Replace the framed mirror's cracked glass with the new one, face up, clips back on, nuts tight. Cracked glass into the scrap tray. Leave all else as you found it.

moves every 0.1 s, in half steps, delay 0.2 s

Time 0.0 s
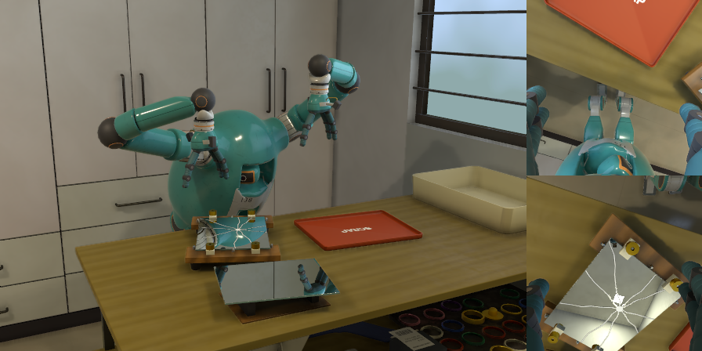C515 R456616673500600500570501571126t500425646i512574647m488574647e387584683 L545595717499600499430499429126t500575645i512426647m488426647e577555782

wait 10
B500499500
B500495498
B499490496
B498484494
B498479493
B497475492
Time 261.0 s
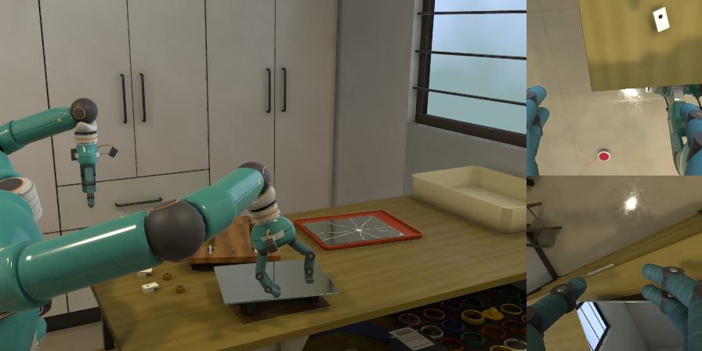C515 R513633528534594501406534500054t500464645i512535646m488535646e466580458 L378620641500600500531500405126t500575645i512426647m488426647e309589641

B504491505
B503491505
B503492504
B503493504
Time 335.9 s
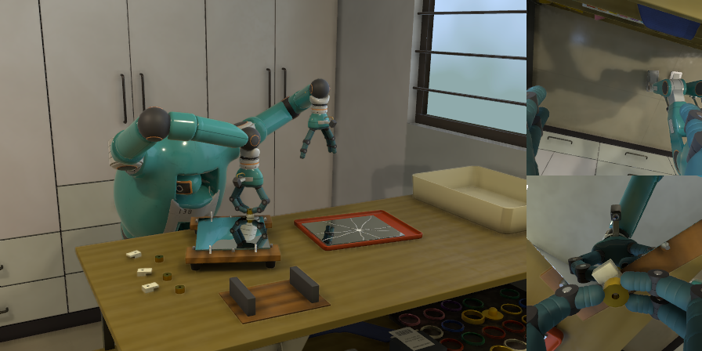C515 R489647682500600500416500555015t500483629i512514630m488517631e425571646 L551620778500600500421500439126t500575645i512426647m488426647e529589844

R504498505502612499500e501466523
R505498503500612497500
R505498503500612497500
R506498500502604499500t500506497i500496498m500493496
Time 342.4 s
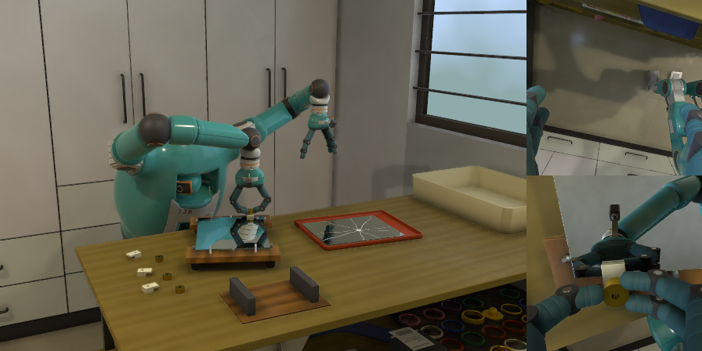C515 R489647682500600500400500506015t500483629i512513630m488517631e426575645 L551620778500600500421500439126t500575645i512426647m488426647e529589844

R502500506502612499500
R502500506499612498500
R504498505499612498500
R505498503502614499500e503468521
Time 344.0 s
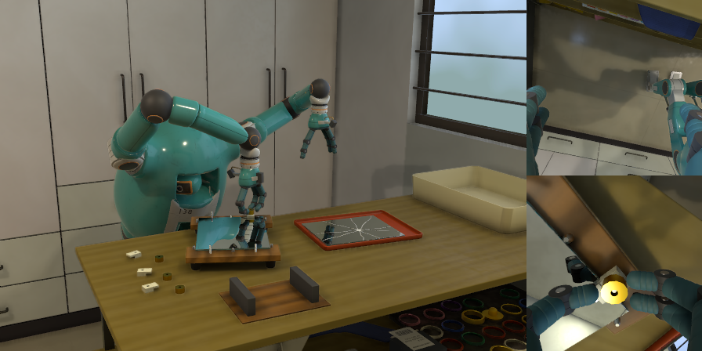C515 R489647683500600500552500585027t500476630i512520631m488522632e426560654 L551620778500600500421500439126t500575645i512426647m488426647e529589844

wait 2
R500500500500454500500
R500502500500408500500
R498502501498390501500
R498500501498388501500e501526483
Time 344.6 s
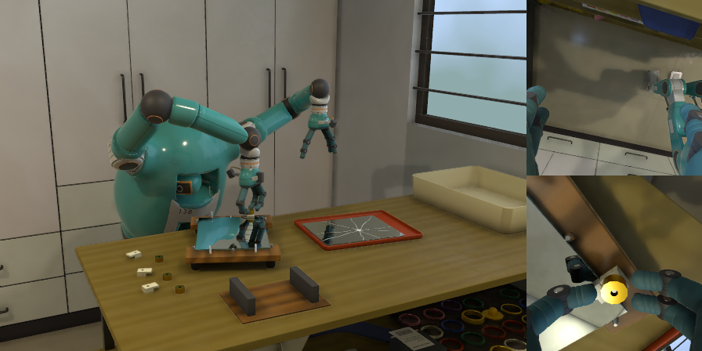C515 R489647683500600500541500591030t500476630i512523631m488523631e426561653 L551620778500600500421500439126t500575645i512426647m488426647e529589844

R500500500500388500500
R500500500500388500500
R500502500498390501500e500522487
R500502500498390501500
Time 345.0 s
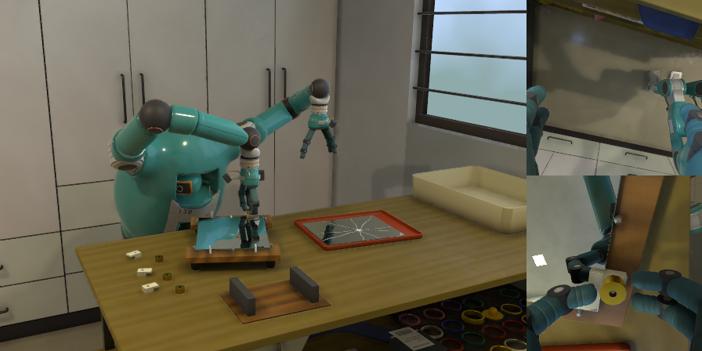C515 R489647683500600500460500592030t500476630i512523631m488523631e426567649 L551620778500600500421500439126t500575645i512426647m488426647e529589844

R501500502500386500500
R498500501500388500500
R498500501498388501500e502520490
R500500500498388501500
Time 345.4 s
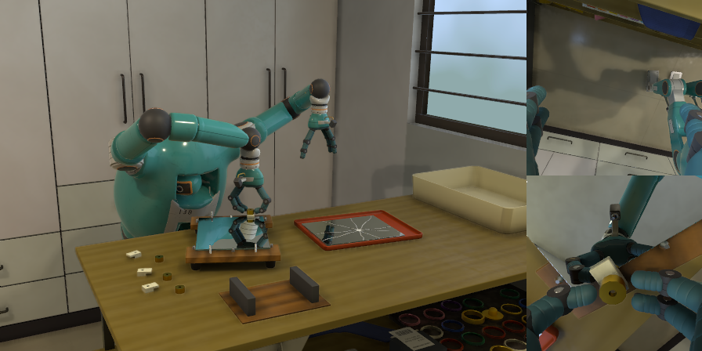C515 R489647683500600501406500533030t500476630i512523631m488523631e426573646 L551620778500600500421500439126t500575645i512426647m488426647e529589843

R501502502500388500500
R500504500500388500500e501522492
R500500500500388500500
R498498501500388500500
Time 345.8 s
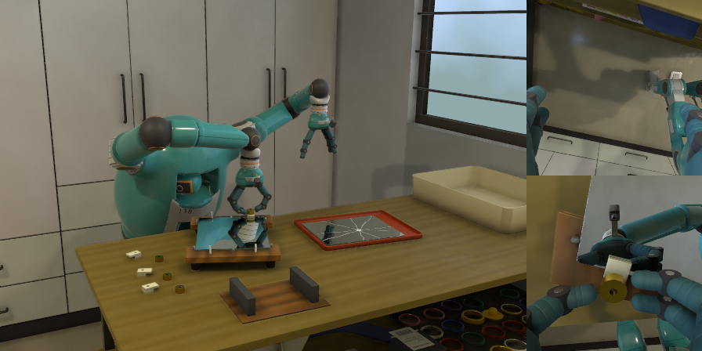C515 R489647683500600500412500453030t500476630i512523631m488523631e426578643 L551620778500600500421500439126t500575645i512426647m488426647e529589844

R498500501498388501500
R500502500498388501500e502514496
R500500500500390500500
R500500500500388500500
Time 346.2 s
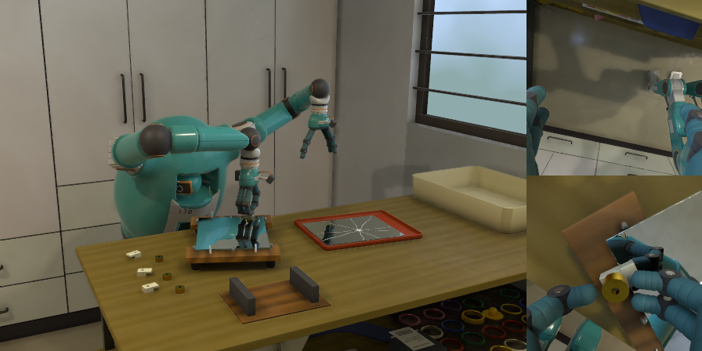C515 R489647683499600500476500403030t500476630i512523631m488523631e427583642 L551620778500600500421500439126t500575645i512426647m488426647e529589844

R500500500500388500500
R500502500500388500500e503514497
R500500500500388500500
R498500501500388500500t500506500i500496500m500496500
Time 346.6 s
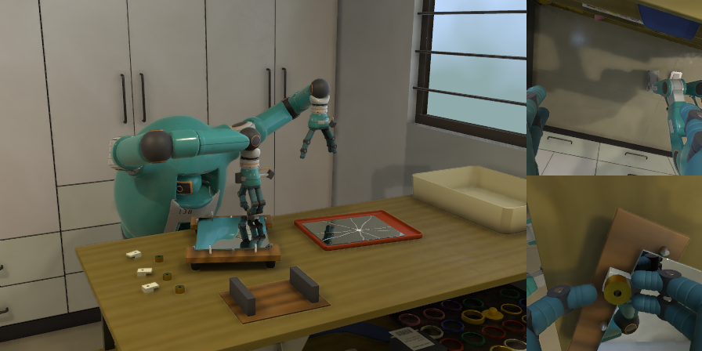C515 R489647683500600500555500416030t500476630i512523631m488523631e427586641 L551620778500600500421500439126t500575645i512426647m488426647e529589844

R498502501498388501500t500507500i500495500m500495500
R500500500498396501500i500495500m500495500
R500500500500434500500i500495500m500495500
R501500502500474500500t500502500i500495500m500499500
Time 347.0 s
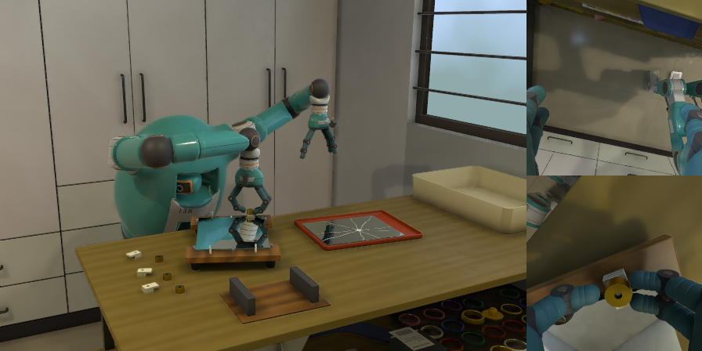C515 R489647683500600500599500484023t500480630i512520631m488520631e428590640 L551620778500600500421500439126t500575645i512426647m488426647e529588844

Rt500499499i500498499m500498499
Rt500505496i500495497m500493497
R500500500500508500500t500506495m500493496
R498500501500546500500t500504497i500497498m500495497e496486501
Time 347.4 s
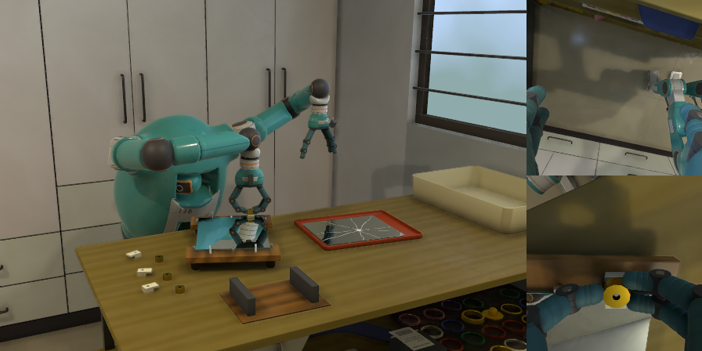C515 R489647683500600500599500514017t500482630i512515631m488518631e428591640 L551620778500600500421500439126t500575645i512426647m488426647e529588844

R498500501500586500500t500507497i500496499m500492497
R499498498500606500500t500507497i500495498m500490496
R499498498500608500500t500508496i500494497
R499500498500612500500t500509495i500493496m500488494e494478502
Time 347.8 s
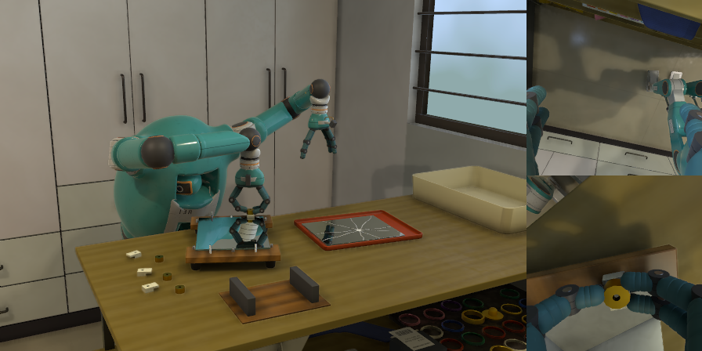C515 R489647683500600500598500481015t500484628i512514629m488518631e428589640 L551620778500600500421500439126t500575645i512426647m488426647e529589843

R496500498500610500500i500492496
R496500498500612500500
R496500498500612500500t500508496i500493497
R496500498502610499500m500489495e494482502
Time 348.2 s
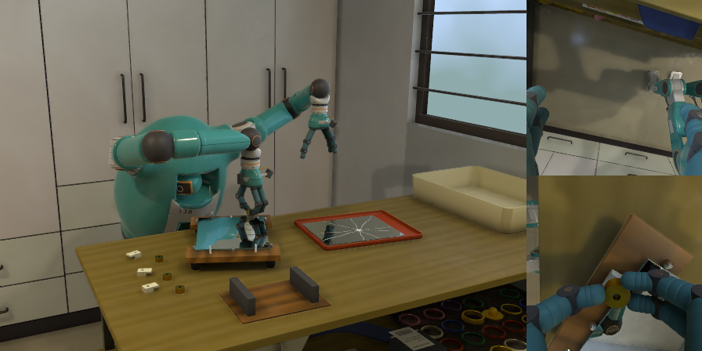C515 R489647683500600500555500417015t500484629i512514630m488518631e428586641 L552620778500600500421500439126t500575645i512426647m488426647e529589844

R494500500502610499500
R494500500500612500500t500507496i500494497e494476505
R496500501501612502500
R496500501503610500500m500490495
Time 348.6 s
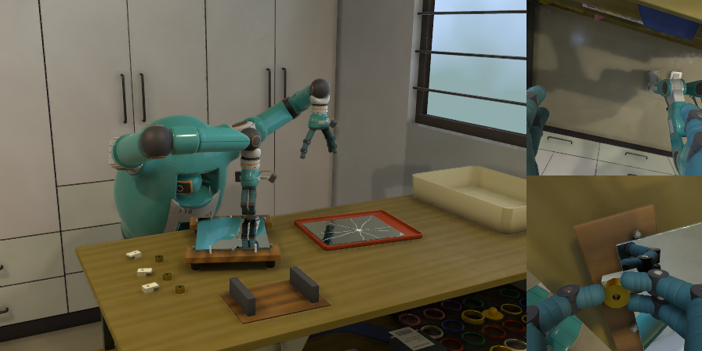C515 R489647683500600500477500403015t500484629i512513630m488518631e427582642 L551620778500600500421500439126t500575645i512426647m488426647e529588844

R497500503502610499500e494478505
R497500503500610500500i500495497
R498500504500610500500
R498498504502610499500e499476511
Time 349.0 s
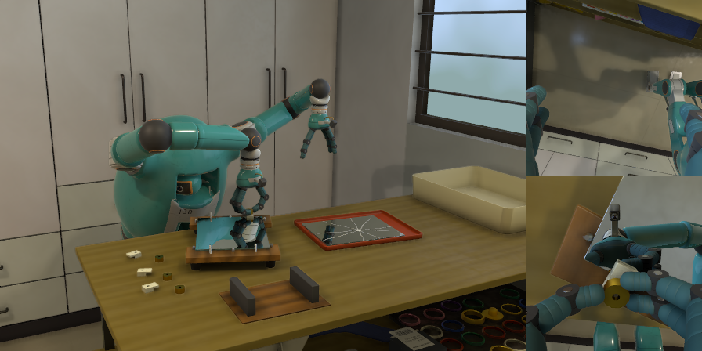C515 R489647683500600500413500450015t500483629i512513630m488517631e426578643 L551620778500600500421500439126t500575645i512426647m488426647e529589844

R500498506502610499500
R501498507502610499500
R501498507500602497500t500505498i500496498m500493497
R502498506499564498500t500502499i500499499m500497499e502480511
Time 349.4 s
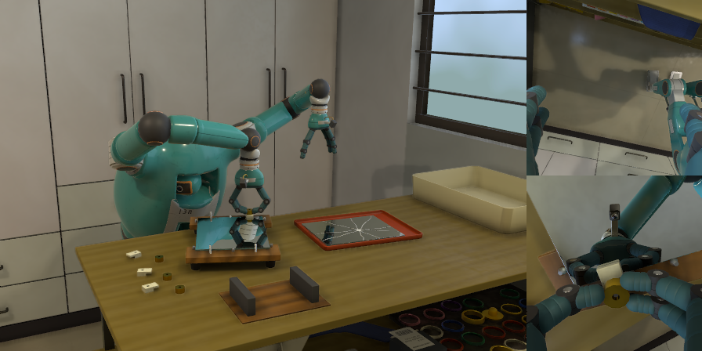C515 R489647682499600500404499528015t500483629i512513630m488517631e426573645 L551620778500600500421500439126t500575645i512426647m488426647e529589843

R503498503500526500500t500499500i500501500m500501500
R503498503t500498500i500503500m500502500
Rt500497500i500504500m500504500
Rt500496500i500505500m500505500
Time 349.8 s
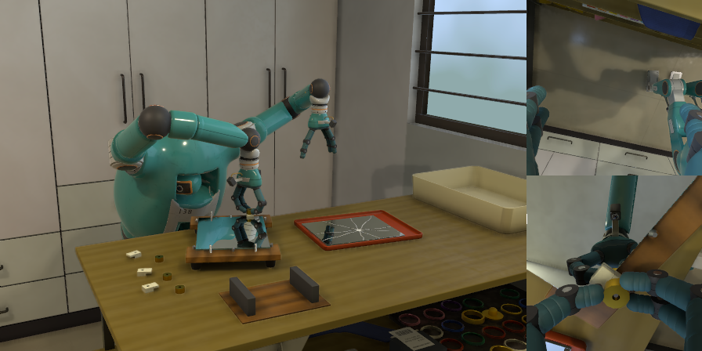C515 R489647683500600500429500570016t500483629i512513630m488518631e426570647 L551620778500600500421500439126t500575645i512426647m488426647e529589844

Rt500495500i500508501m500503500
Ri500506501
Rt500498500
hold
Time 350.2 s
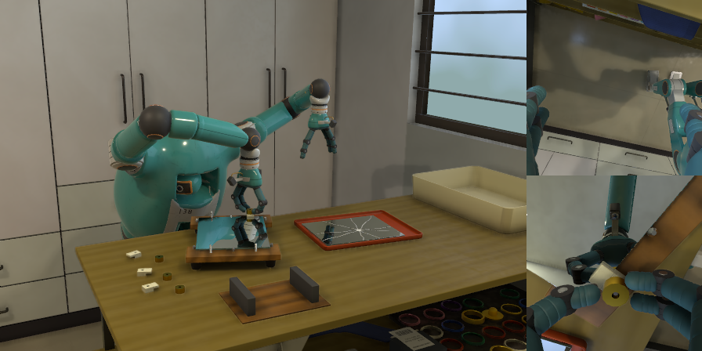C515 R489647683500600500429500570025t500478629i512519630m488522631e426570647 L551620778500600500421500439126t500575645i512426647m488426647e529589844

hold
hold
R500500500500458500500
R500500500500416500500
R500502500500398500500
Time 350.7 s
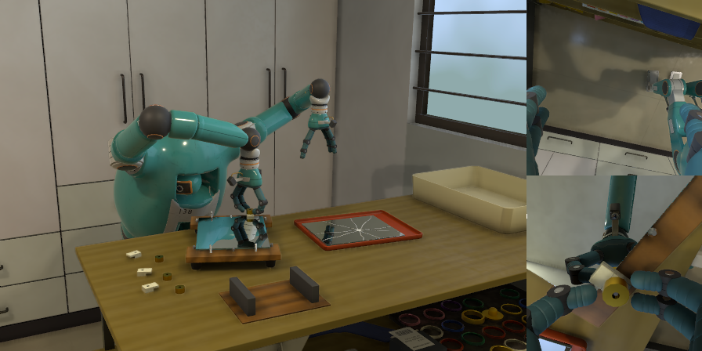C515 R489647683500600500427500568029t500476629i512522630m488522631e426570647 L551620778500600500421500439126t500575645i512426647m488426647e529589844

R500500500500398500500e501518492
R498500501498398501500
R500500500497398500500
R500500500499398498500
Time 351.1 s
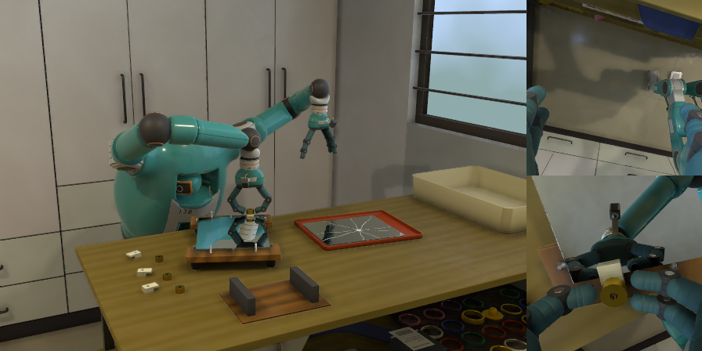C515 R489647683500600501400500501029t500476629i512522630m488522631e426575645 L551620778500600500421500439126t500575645i512426647m488426647e529589844

R500500500500398500500
R498500501498398501500e500514494
R500502503498398501500
R501500502500396500500
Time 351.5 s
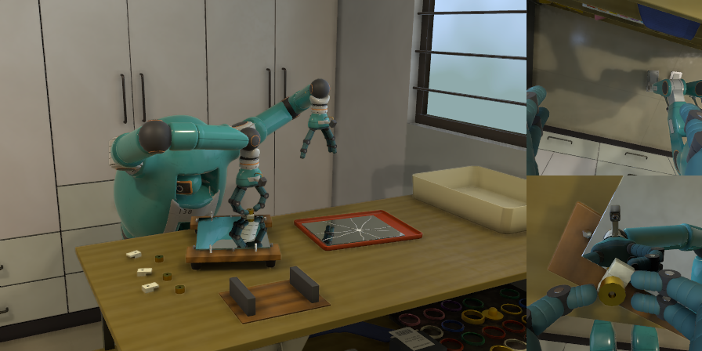C515 R489647683500600500427500432029t500476629i512522630m488522631e426579643 L551620778500600500421500439126t500575645i512426647m488426647e529589844

R500500500500396500500
R500500500500398500500e503514497
R500500500498398501500
R500500500498398501500
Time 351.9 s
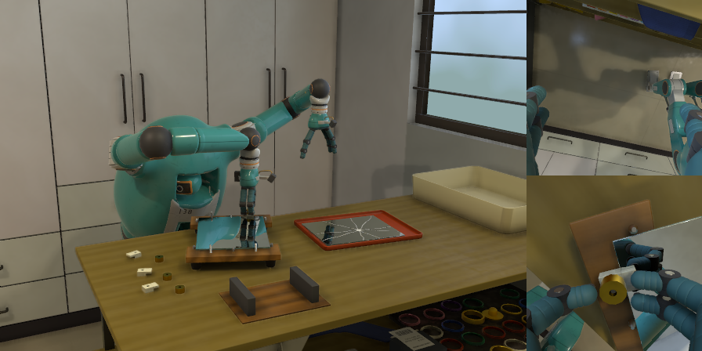C515 R489647683500600500495500400029t500476629i512522630m488522631e427583642 L551620778500600500421500439126t500575645i512426647m488426647e529589844

R500500500500398500500
R498500501500396500500e499512496
R500500500500398500500
R501500502500400500500
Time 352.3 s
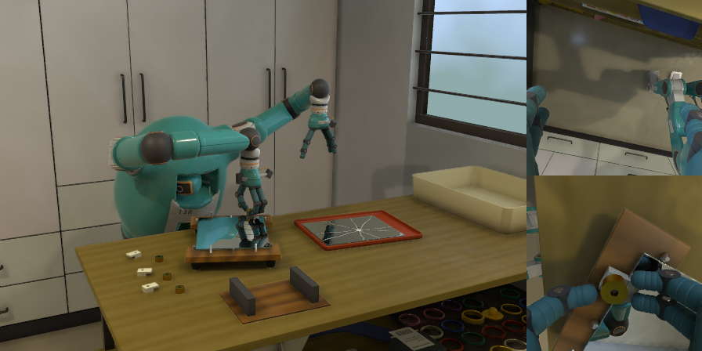C515 R489647683500600500565500424029t500476629i512522630m488522631e427587641 L551620778500600500421500439126t500575645i512426647m488426647e529589843

R500502500498398501500t500506500i500496500m500495499
R500500500498398501500i500495500m500494499
R498500501500404500500e502510499
R500500503500440500500t500503500i500495500m500495500
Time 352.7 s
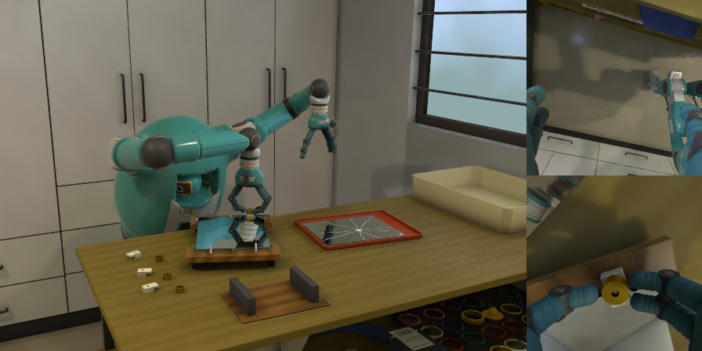C515 R489647683500600500599500490025t500479629i512521630m488520631e428590640 L551620778500600500421500439126t500575645i512426647m488426647e529589843

R500500500500478500500t500497500i500495500m500495500
Ri500495500m500501500
R500500500i500498500m500501500
R500500500500506500500t500507497i500496497m500495497
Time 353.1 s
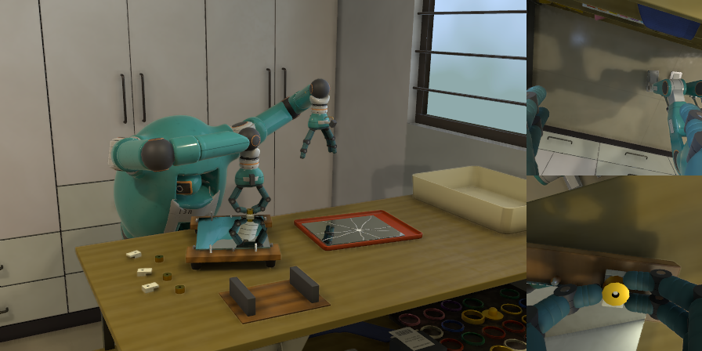C515 R489647684500600500597500526018t500480630i512515631m488516631e428591640 L551620778500600500421500439126t500575645i512426647m488426647e529589844

R500500500500540500500t500515492i500490494m500488494
R499500498500570500500t500519490i500486492m500484492
R499500498500554500500t500516491
R499500498500522500500t500516490i500486492
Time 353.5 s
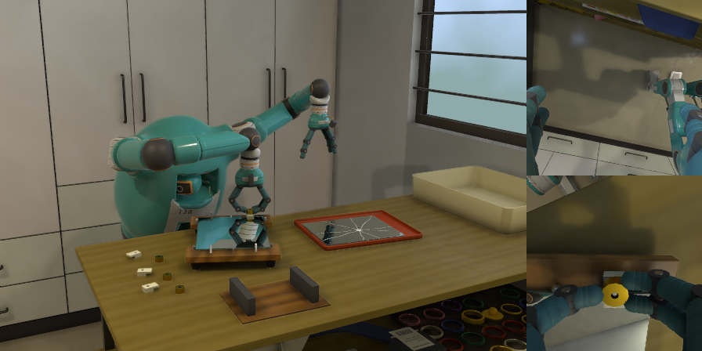C515 R489647684500600500600500507016t500482628i512514630m488516630e428591640 L551620778500600500421500439126t500575645i512426647m488426647e529589844

Rt500516490m500483491
hold
R499500498500508500500
R499500498500534500500e500488503
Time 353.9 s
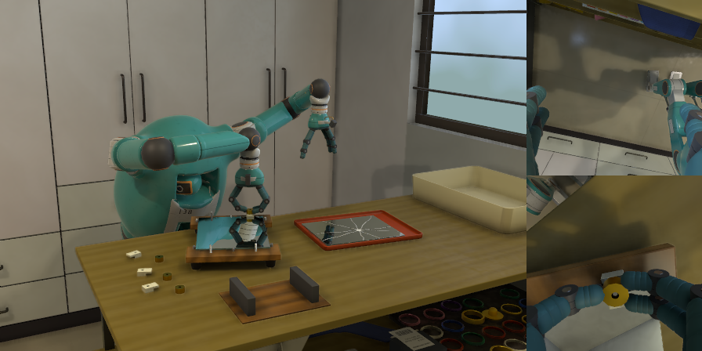C515 R489647684500600500600500491015t500483629i512514630m488516631e428591640 L551620778500600500421500439126t500575645i512426647m488426647e529589844

R499500498501564502500
R499500496501578502500
R499500496500582500500
R496500495498582501500e497484503
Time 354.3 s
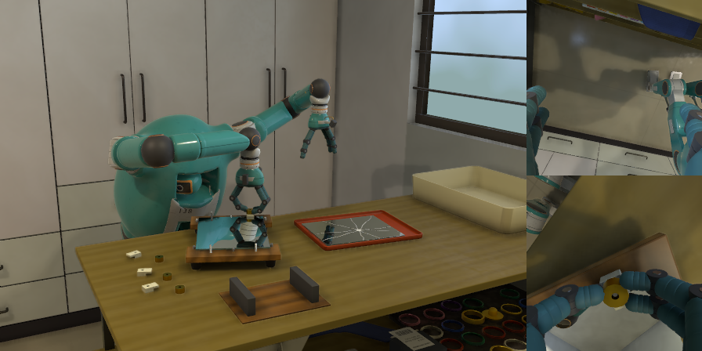C515 R489647684500600500592500461015t500483629i512512630m488517631e428589640 L551620778500600500421500439126t500575645i512426647m488426647e529588844

R496500495501582502500i500490493m500482490
R496498495501582502500
R497498497500578500500i500494495m500481489
R497498497500552500500t500518489i500495498m500478488
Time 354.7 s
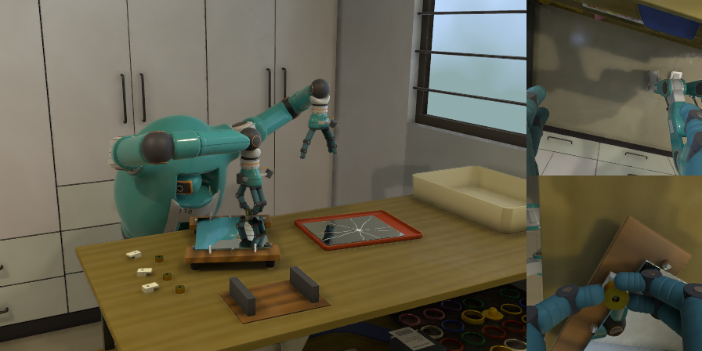C515 R489647684500600500555500417012t500483629i512507628m488517631e428587641 L551620778500600500421500439126t500575645i512426647m488426647e529589844

Ri500499501
Ri500501502m500477487
R499500498t500516489i500502502m500477487
Rt500512493m500484492
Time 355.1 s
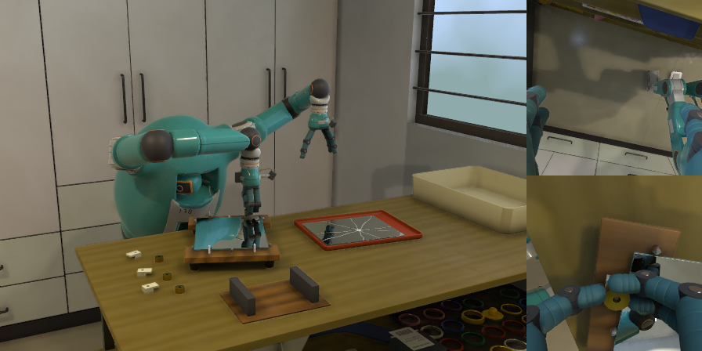C515 R489647684499600500529500404009t500485629i512503626m488518632e427585641 L551620778500600500421500439126t500575645i512426647m488426647e529589844

Rt500504498i500500501m500494498
Rt500499500i500501500m500501500
Rt500497500i500502500m500502500
Rt500496500i500504500m500503500
Rt500495500i500505501m500504500
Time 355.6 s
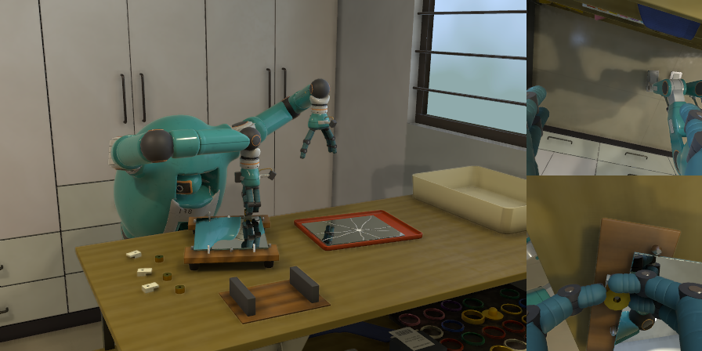C515 R489647684499600500528500404010t500484630i512503626m488519633e427585641 L551620778500600500421500439126t500575645i512426647m488426647e529589844

Rt500493500i500516503m500507499
Rt500495500i500520504m500504499
Ri500515503m500499498
Ri500506502
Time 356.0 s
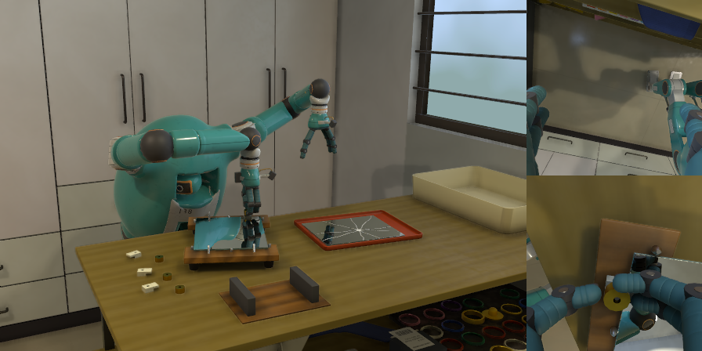C515 R489647684499600500528500404021t500479630i512509627m488524633e427586641 L551620778500600500421500439126t500575645i512426647m488426647e529589844

hold
Rt500501500
hold
hold
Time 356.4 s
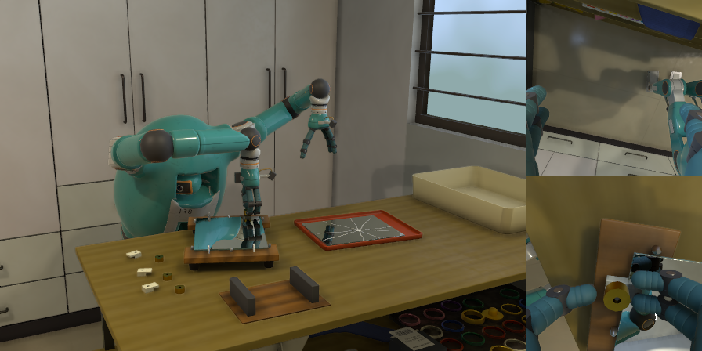C515 R489647684499600500528500404030t500476630i512523630m488523631e427586641 L551620778500600500421500439126t500575645i512426647m488426647e529589844

R499478498e494482502
R490458495499498498500t500499500i500501500m500501500
R465464478499492498500
R436484460500482500500
R419496449501478502500
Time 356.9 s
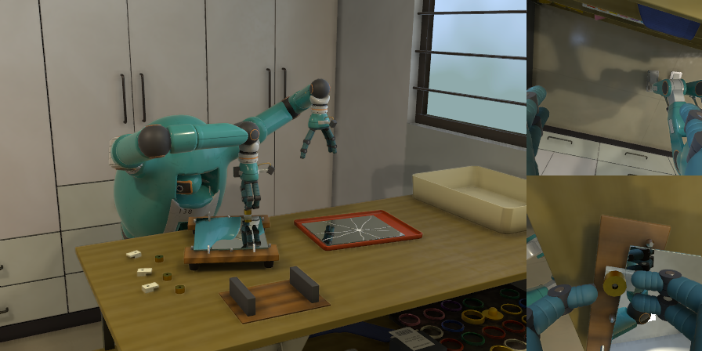C515 R487641683500600499529499404030t500476630i512523630m488523631e426582641 L551620778500600500421500439126t500575645i512426647m488426647e529589844

R411498445501476502500
R411500445500476500500e394502475
R412500444500476500500
R413500445501476502500
